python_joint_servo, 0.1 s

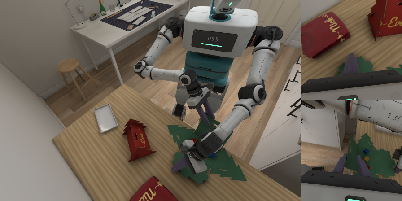R joints 61 21 -70 110 -122 68 7, 437 102 115, 23 60 -77, 95 -29 6, 40. L joints 67 1 -53 34 -119 60 -26, 708 11 25, 36 -39 -85, -74 -67 0, 0. Torso joints 349. Base. Camera 879 31 775, -54 -32 -78, -42 90 -9
right.servo_j([1.060, 0.368, -1.214, 1.924, -2.124, 1.181, 0.117])
right.gripper.move(0.040)
left.servo_j([1.170, 0.011, -0.926, 0.589, -2.077, 1.040, -0.448])
left.gripper.move(0.000)
torso.move(0.349)
base.move(0.000, 0.000, 0.000)

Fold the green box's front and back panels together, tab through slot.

right.servo_j([1.106, 0.371, -1.160, 1.792, -1.971, 1.176, -0.010])
right.gripper.move(0.028)
left.servo_j([1.170, 0.012, -0.926, 0.588, -2.076, 1.042, -0.448])
